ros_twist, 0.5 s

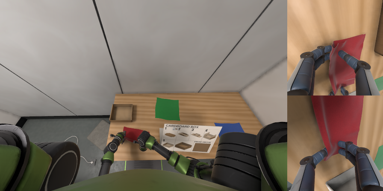R 248 -10 24, 37 -7 -93, 91 -16 37, 15, tips 0 -17 146, 12 15 147, -12 15 147. L 282 181 24, 22 -9 -97, 91 -34 24, 15, tips 0 17 145, 12 -16 147, -12 -15 146. Base. Camera 102 0 971, 56 0 -83, -1 -100 0

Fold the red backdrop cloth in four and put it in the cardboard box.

right_twist: {linear: {x: -0.052, y: 0.006, z: -0.004}, angular: {x: 0.02, y: 0.00, z: 0.01}}
right_gripper: {position: 0.015}
right_thumb: {thumb_x: 0.000, thumb_y: 0.000, thumb_z: 0.000}
right_index: {index_x: 0.000, index_y: 0.000, index_z: 0.000}
right_middle: {middle_x: 0.000, middle_y: 0.000, middle_z: 0.000}
left_twist: {linear: {x: -0.052, y: 0.004, z: -0.001}, angular: {x: 0.00, y: 0.00, z: 0.02}}
left_gripper: {position: 0.015}
left_thumb: {thumb_x: 0.000, thumb_y: 0.000, thumb_z: 0.000}
left_index: {index_x: 0.000, index_y: 0.000, index_z: 0.000}
left_middle: {middle_x: 0.000, middle_y: 0.000, middle_z: 0.000}
cmd_vel: {linear: {x: 0.000, y: 0.000}, angular: {z: 0.000}}
